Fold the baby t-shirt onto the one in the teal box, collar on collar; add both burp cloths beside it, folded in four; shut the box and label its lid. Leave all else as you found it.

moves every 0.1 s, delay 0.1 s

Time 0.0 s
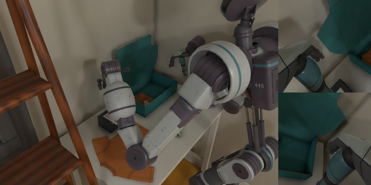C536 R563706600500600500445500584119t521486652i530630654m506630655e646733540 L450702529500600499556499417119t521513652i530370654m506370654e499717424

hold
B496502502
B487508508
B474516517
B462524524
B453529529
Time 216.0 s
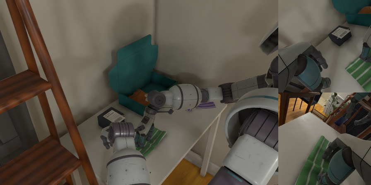C536 R504747472498600498435497424047t521524653i530591655m506591655e627702523 L464715435497600504561505421029t521467653i530417654m506417654e508692303

Rt501514498i500492499m500495499
R500504500t502518496i500490498m500494499
Rt501511498m500495499
Rm500496500
Rt500498501i500500501
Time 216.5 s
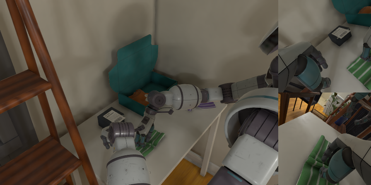C536 R504747472498600497435497424019t522542650i530580653m506584653e627703523 L464715435497600504561505421029t521467653i530417654m506417654e508693303

Rt500497501
Rt500495501i500502501m500500501
Rt499494502i500502501
Rt499492502i500503501
R500503501t499495502i500501501m500499500
Rt500498501i500499500
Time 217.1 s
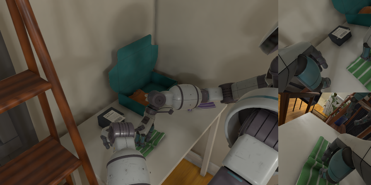C536 R504747472498600497435496424024t522538652i530582654m506583654e627703523 L464715435497600504561505421029t521467653i530417654m506417654e508692303

Rt500505499i500495498m500497499
Rt501509498i500492498m500496499
Rt501510498i500493498m500496499
Rt501514496i499491498m500495498
Rt501513496i499491498m500494498
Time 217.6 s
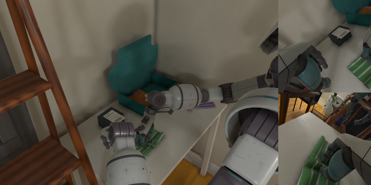C536 R503747472498600497435496424011t522546651i530575652m506578653e627703523 L464715435497600504561505421029t521467653i530417654m506417654e508692303

R501503500t501512496
Rt501506499m500497500
Ri500495498m500497500
Rt501506499i500494499
Rt501507498i500493498m500497499
Rm500497500
Rt501509497i500491497m500496499
Rt501511496i500490497m500496499
Rt501512496i500489497m500496499
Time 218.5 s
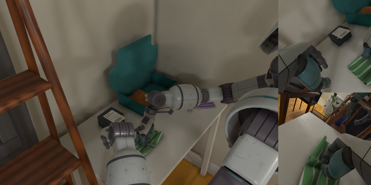C536 R504747472497600497435496424000t522552650i529571653m506572653e627703523 L464715435497600504561505421029t521467653i530417654m506417654e508692303

Rm501496499
Rt502513495i500489496m501496499
Rt502514495i500488496m500495499
hold
Rm500496498
Rt501515494i500487495m500496498
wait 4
Rm501496498
hold
R500503500
R500502500
R501500500
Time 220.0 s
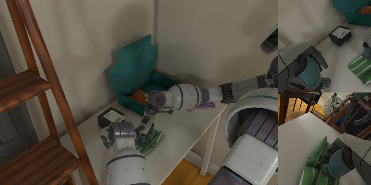C536 R503747472498600497435496424000t523553650i531570654m506569653e627703523 L464715435497600504561505421029t521467653i530417654m506417654e508692303

R501498500
R500495500
R500492500
R500488500
R500486500
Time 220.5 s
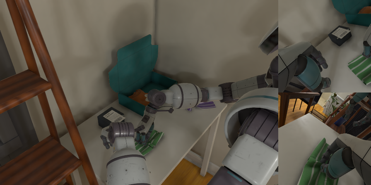C536 R504745472498600497435496424000t522553650i531570654m506568653e627702524 L464715435497600504561505421029t521467653i530417654m506417654e508692303

R500484500
R500484500
R500486500
R500490500
R500494500
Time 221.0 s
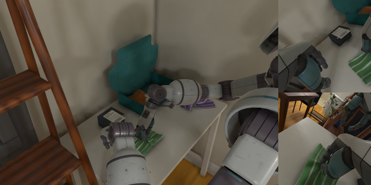C536 R504737472498600497435496424000t522553650i531570654m506568653e626700526 L464715435497600504561505421029t521467653i530417654m506417654e508692303

hold
hold
hold
R500494500500501500500
R500486500
R500478501500502500500
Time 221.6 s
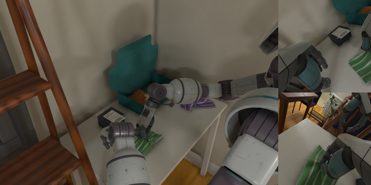C536 R504734472498600497435496424000t522553650i531570654m506568653e626699526 L464715435497600504561505421029t521467653i530417654m506417654e508693303

R501474502500503500500
R501472502500503500500
R501473502500503499500e496488508
R501475503500503499500
R501478504500503500500
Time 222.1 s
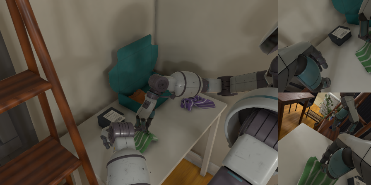C536 R504720473498600497431497428000t522553650i531570654m506568653e624695529 L464715435497600504561505421029t521467653i530417654m506417654e508692303

R502482504500504500500
R502483506500506500500
R503484507500510500500
R504485508500513500500
R504486512500514500500
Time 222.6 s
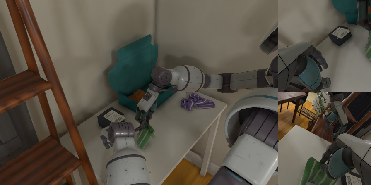C536 R505710476497600498421497439000t522553650i531570654m506568653e626691533 L464715435497600504561505421029t521467653i530417654m506417654e508692303

R505487515500514500500
R506488517500514500500
R507489519500514500500
R508490521500514500500
R509492522500514500500
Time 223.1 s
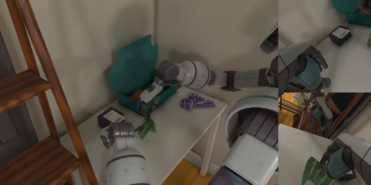C536 R509704485497600498409496459000t522553650i531570654m506568653e631690535 L464715435497600504561505421029t521467653i530417654m506417654e508692303

R509493524501514500500
R509495525501513500500
R508497521500511500500
R506498516500508500500
R503500508
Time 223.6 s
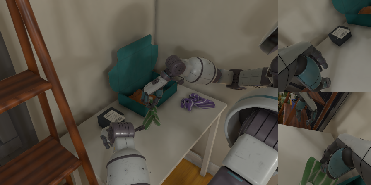C536 R514701497496600499402496482000t522553650i531570654m506568653e641689538 L464715435497600504561505421029t521467653i530417654m506417654e508692303

R500500503501502500500
hold
hold
hold
hold
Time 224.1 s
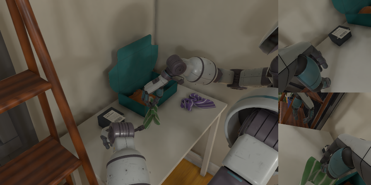C536 R514701498497600500401496484000t522553650i531570654m506568653e641689538 L464715435497600504561505421029t521467653i530417654m506417654e508692303

hold
hold
hold
hold
hold
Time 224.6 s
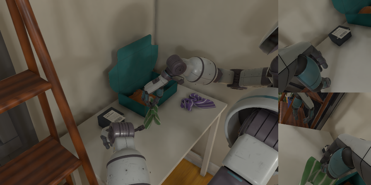C536 R514701498497600500401497484000t522553650i531570654m506568653e641689538 L464715435497600504561505421029t521467653i530417654m506417654e508692303

hold
hold
hold
hold
hold
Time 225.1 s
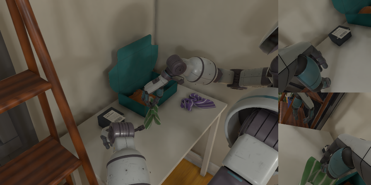C536 R514701498497600500401496484000t522553650i531570654m506568653e641689538 L464715435497600504561505421029t521467653i530417654m506417654e508692303

hold
hold
hold
hold
hold
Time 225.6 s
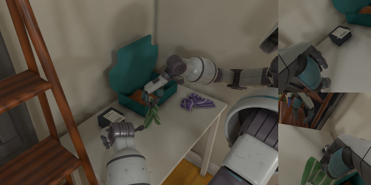C536 R514701498497600500401496484000t522553650i531570654m506568653e641689538 L464715435497600504561505421029t521467653i530417654m506417654e508692303

hold
hold
hold
hold
Re498510492
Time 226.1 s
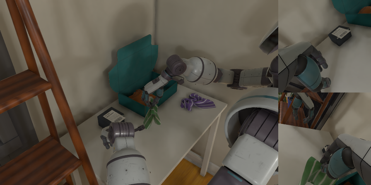C536 R514701498497600500401496484000t522553650i531570654m506568653e641689538 L464715435497600504561505421029t521467653i530417654m506417654e508692303

Re495523482
Re492531474
Re490532471
R500499500e488531469
Re487529468
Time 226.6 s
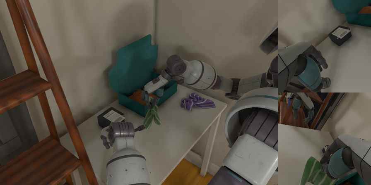C536 R514701498496600499401496483000t522553650i531570654m506568653e638700529 L464715435497600504561505421029t521467653i530417654m506417654e508692303

Re486527466
Re485526465
Re483524464
R499500500e482522463
Re481520462
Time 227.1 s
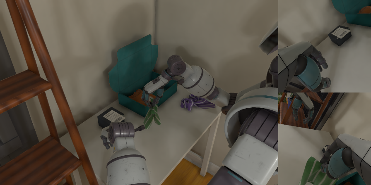C536 R514701498496600499401496483000t522553650i531570654m506568653e631715511 L464716435497600504561505421029t521467653i530417654m506417654e508692303

Re481518461
Re480516461
R500499500e479513460
Re478511460
Re478508460
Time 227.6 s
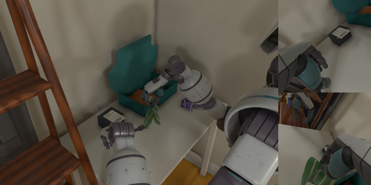C536 R514701498496600499402496483000t522553650i531570654m506568653e618725486 L464715435497600504561505421029t521467653i530417654m506417654e508692303

Re478506461
Re484503473
hold
R500499501
hold
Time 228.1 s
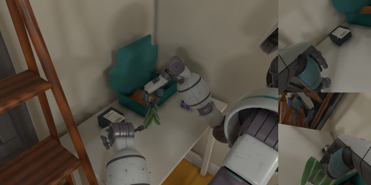C536 R514701498497600499402496483000t522553650i531570654m506568653e612727475 L464715435497600504561505421029t521467653i530417654m506417654e508692303

hold
hold
hold
hold
hold
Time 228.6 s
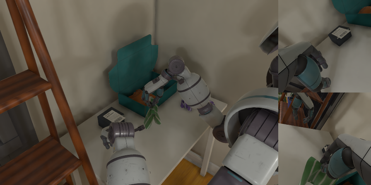C536 R514701498497600500402497483000t522553650i531570654m506568653e612727475 L464715435497600504561505421029t521467653i530417654m506417654e508692303

hold
R503500504500503500500e505501504
R507501510500506500500e512502509
R511502516500510501500e521503516
R515502520500513501500e527502521
